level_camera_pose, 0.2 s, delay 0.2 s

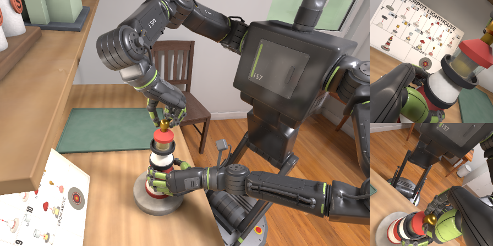R -14 329 441, -3 100 1, 92 2 39, 15, tips 16 30 124, 23 58 125, 5 63 125, -10 43 56, -22 42 51. L -10 490 434, -59 37 71, 77 0 64, 60, tips 16 -10 125, 21 -83 125, 5 -87 125, -12 -93 122, -27 -83 109. Base. Camera 625, 7 59 80, 99 -12 0
R497582360497600501592502539015t500500500i500500500m500500500r500500500l500500500 L498622359441537571577500564060t500500500i500500500m500500500r500500500l500500500 B500500500

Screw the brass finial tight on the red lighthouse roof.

R497582360498600501590502456000t501528489i498487494m500483492r500499500 L498623359441537571577500564045t496467493i499517498m500510498r500504500l500501500
